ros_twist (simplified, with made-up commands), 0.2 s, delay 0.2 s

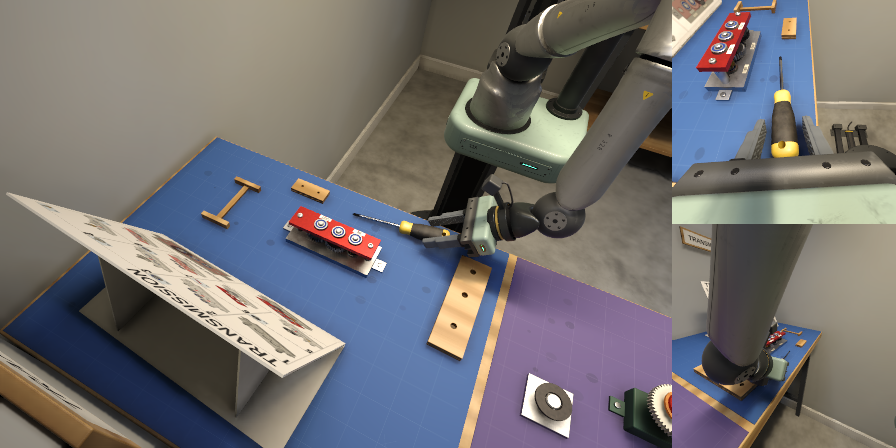R 464 -28 885, 10 -79 -61, -99 -13 0, 47. Camera 977 -17 1496, -56 -25 -79, -45 89 5

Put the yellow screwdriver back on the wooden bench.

twist: {linear: {x: -0.054, y: 0.024, z: 0.166}, angular: {x: 0.00, y: 0.00, z: 0.00}}
gripper: {position: 0.047}
